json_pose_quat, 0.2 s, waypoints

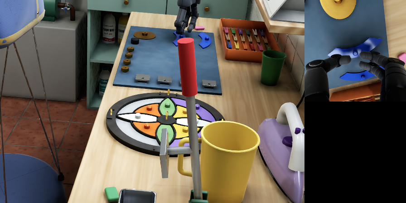R 688 261 878, -1 0 -100, 23 97 0, 21, tips 0 -22 158, 15 21 160, -15 21 160. Base. Camera 869 -1579 1522, -14 88 -46, 98 19 7
{"arm": {"position": [0.688, 0.261, 0.878], "rotation": [0.004, -0.115, -0.993, -0.002], "gripper": 0.021, "thumb": [0.000, -0.022, 0.158], "index": [0.015, 0.021, 0.160], "middle": [-0.015, 0.021, 0.160]}, "base": [0.000, 0.000, 0.000]}

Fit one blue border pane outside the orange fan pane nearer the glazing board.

{"arm": {"position": [0.688, 0.261, 0.876], "rotation": [0.004, -0.115, -0.993, -0.001], "gripper": 0.020, "thumb": [0.000, -0.022, 0.159]}}
